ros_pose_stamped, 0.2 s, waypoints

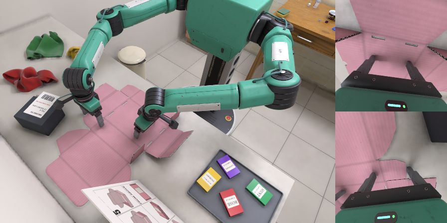R 776 -144 16, 0 7 -100, 0 -100 -7, 92. L 672 48 17, 0 -24 -97, 100 2 0, 92. Base. Camera 1008 376 737, -51 -34 -79, -63 78 6
right_pose: {position: {x: 0.7759, y: -0.1436, z: 0.0159}, orientation: {x: -0.999, y: 0.002, z: -0.002, w: 0.034}}
right_gripper: {position: 0.0923}
left_pose: {position: {x: 0.6723, y: 0.0484, z: 0.0167}, orientation: {x: 0.696, y: 0.708, z: -0.085, w: 0.087}}
left_gripper: {position: 0.0920}
base: {forward: 0.0000, left: 0.0000, turn_left: 0.000}

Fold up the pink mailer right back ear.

right_pose: {position: {x: 0.7767, y: -0.1353, z: 0.0167}, orientation: {x: -0.999, y: 0.002, z: -0.002, w: 0.038}}
right_gripper: {position: 0.0920}
left_pose: {position: {x: 0.6719, y: 0.0480, z: 0.0059}, orientation: {x: 0.696, y: 0.708, z: -0.085, w: 0.086}}
